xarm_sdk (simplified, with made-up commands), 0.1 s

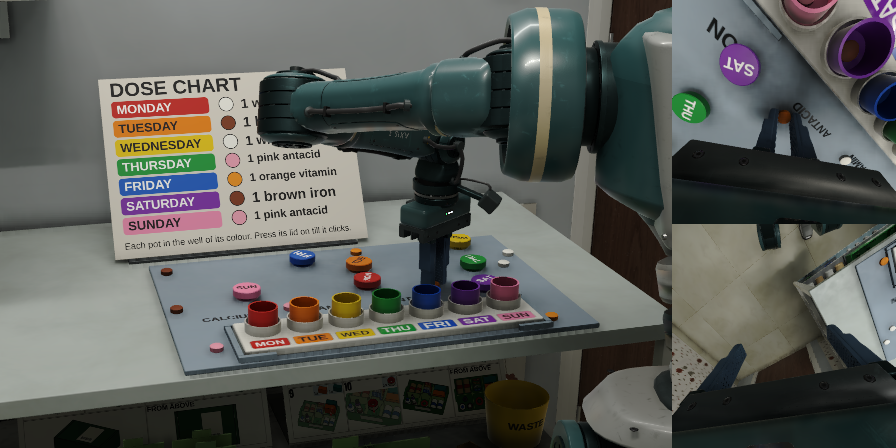R 396 -129 238, 0 0 -100, 0 100 0, 110. L 432 309 29, 0 -1 -100, -79 62 0, 17. Base. Camera -1117 333 641, 94 7 -32, 8 -100 1
right.set_servo_cartesian([396.4, -129.2, 238.4, -180.0, 0.0, 180.0])
right.set_gripper_position(850)
left.set_servo_cartesian([432.2, 308.7, 29.4, -179.8, -0.2, -128.2])
left.set_gripper_position(132)
base.move(0.0, 0.0, 0.0)

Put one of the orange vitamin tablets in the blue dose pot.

right.set_servo_cartesian([396.0, -129.3, 238.8, -180.0, 0.0, 180.0])
left.set_servo_cartesian([408.1, 311.7, 59.4, -179.7, -0.2, -128.1])
left.set_gripper_position(117)
base.move(0.1, 0.1, 0.0)
